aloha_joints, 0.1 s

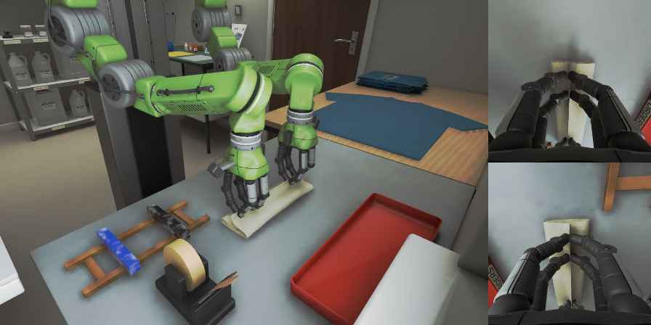R joints -14 -3 43 61 136 126 -30, 504 -90 38, 0 0 -100, -100 0 0, 0, tips 19 -6 147, 18 8 147, -18 7 147, -18 -7 147. L joints -14 -4 44 61 136 126 -30, 502 93 39, 0 0 -100, 100 1 0, 0, tips 19 4 148, 18 -10 148, -18 -7 148, -18 7 148. Torso joints 755. Base. Camera 849 -459 425, -60 64 -48, 72 69 1
[-0.244, -0.064, 0.770, 1.057, 2.367, 2.197, -0.526, 0.00, 0.019, 0.004, 0.148, 0.018, -0.010, 0.148, -0.018, -0.007, 0.148, -0.018, 0.007, 0.148, -0.247, -0.048, 0.754, 1.056, 2.371, 2.194, -0.527, 0.00, 0.019, -0.006, 0.147, 0.018, 0.008, 0.147, -0.018, 0.007, 0.147, -0.018, -0.007, 0.147, 0.755, 0.000, 0.000, 0.000]

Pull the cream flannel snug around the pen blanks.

[-0.244, -0.064, 0.772, 1.057, 2.365, 2.200, -0.528, 0.00, 0.019, -0.016, 0.135, 0.018, 0.021, 0.128, -0.018, 0.024, 0.127, -0.018, -0.024, 0.127, -0.247, -0.049, 0.756, 1.056, 2.368, 2.197, -0.529, 0.00, 0.019, 0.017, 0.133, 0.018, -0.024, 0.126, -0.018, -0.025, 0.125, -0.018, 0.025, 0.125, 0.755, 0.000, 0.000, 0.000]
